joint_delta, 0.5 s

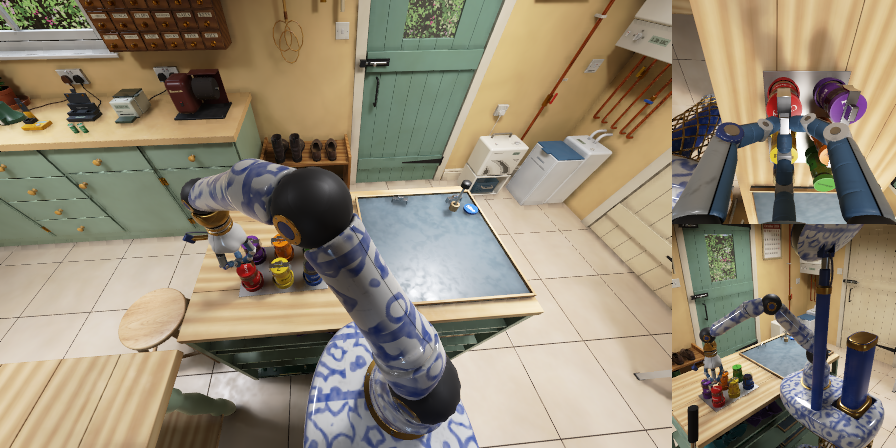R joints -44 35 8 86 -6 60 82, 398 392 155, 0 -1 -100, 88 -47 1, 10, tips 0 -13 145, 12 7 145, -10 6 145. Torso joints 583. Base. Head -4 50. Camera 17 146 743, 64 -5 -77, -8 -100 0

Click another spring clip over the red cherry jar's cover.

R502500497515501483506490t500512494i488492493m512493493 B500500500
